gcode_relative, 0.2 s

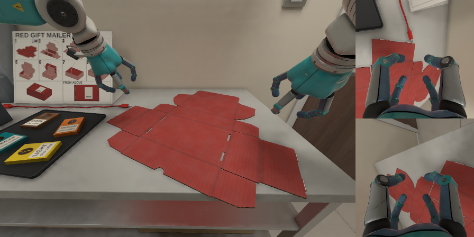R 470 -271 914, 53 -17 -83, -34 86 -39, 56, tips 0 -34 123, 34 0 123, 0 35 123, -35 0 123. L 596 175 922, 53 -15 -83, 76 51 40, 56, tips 0 35 123, 35 0 123, 0 -35 123, -35 0 123. Base. Head 0 32. Camera 167 0 1056, 85 0 -52, 0 -100 0

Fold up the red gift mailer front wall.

T1 G91 G1 X7.3 Y-6.1 Z-24.9 A0.0 B0.0 C-4.8 S56.0
T2 G91 G1 X43.0 Y-21.7 Z-21.8 A0.1 B0.5 C-4.3 S55.8
